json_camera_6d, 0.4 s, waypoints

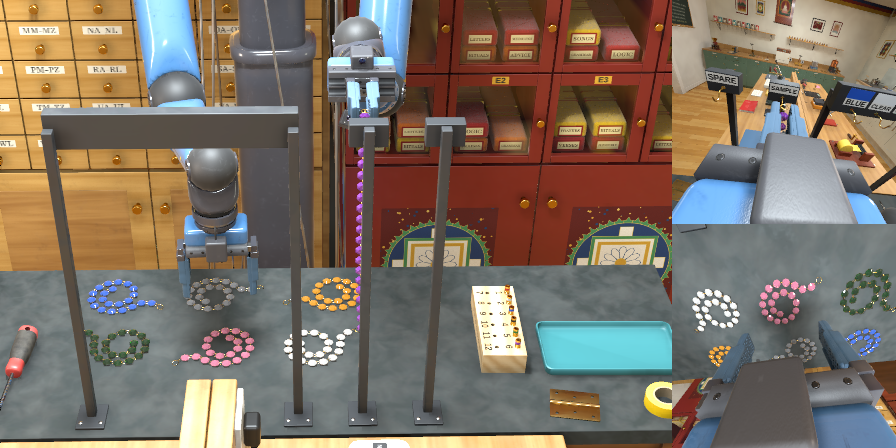R -185 98 1784, -1 82 57, -100 4 -7, 94. L 39 -151 1518, 2 57 -82, -100 1 -2, 13. Base. Camera 1213, 1 -82 -57
{"right": {"position": [-0.185, 0.098, 1.784], "rotation": [0.080, 0.565, -0.821, -0.997, 0.041, -0.069], "gripper": 0.094}, "left": {"position": [0.039, -0.151, 1.518], "rotation": [0.005, -0.824, -0.566, -1.000, 0.010, -0.023], "gripper": 0.013}, "base": [0.000, 0.000, 0.000]}

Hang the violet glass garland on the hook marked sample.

{"right": {"position": [-0.184, 0.097, 1.784], "rotation": [0.080, 0.565, -0.821, -0.997, 0.041, -0.069], "gripper": 0.094}, "left": {"position": [0.040, -0.149, 1.516], "rotation": [0.006, -0.826, -0.564, -1.000, 0.008, -0.023], "gripper": 0.011}, "base": [0.000, 0.000, 0.000]}
